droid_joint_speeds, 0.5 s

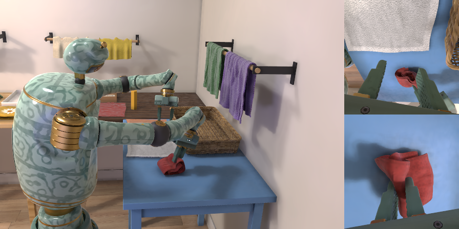R joints 91 -13 -83 42 141 -137 -3, 501 49 51, -37 -14 -92, -85 -34 40, 13. L joints 88 59 -64 107 144 -117 -20, 471 251 161, -10 -33 -94, 95 -31 0, 47. Torso joints 237. Base. Camera 261 -1232 715, 15 93 -33, 99 -15 4

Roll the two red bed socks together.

[0.00, -0.01, 0.00, -0.01, 0.00, -0.01, -0.01, 0.71, 0.00, 0.00, 0.00, 0.00, 0.00, 0.00, 0.00, 0.57, 0.000, 0.000, 0.000, 0.000]
